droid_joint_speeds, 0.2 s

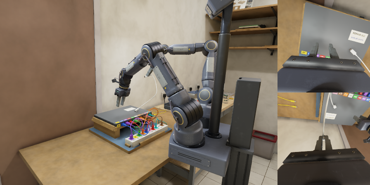R joints 10 8 30 92 150 -58 20, 511 -184 398, 51 9 -85, -10 99 5, 9. L joints -26 41 -9 82 -22 51 30, 574 76 207, 26 0 -97, 0 -100 0, 36. Torso joints 585. Base. Camera -185 984 543, 54 -81 -21, -83 -56 2

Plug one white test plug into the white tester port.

[0.31, -0.10, -0.24, 0.35, 0.20, -0.18, -0.13, 1.00, -0.63, 0.41, -0.40, -0.38, 0.10, 0.36, 1.55, 0.68, 0.000, 0.000, 0.000, 0.00]
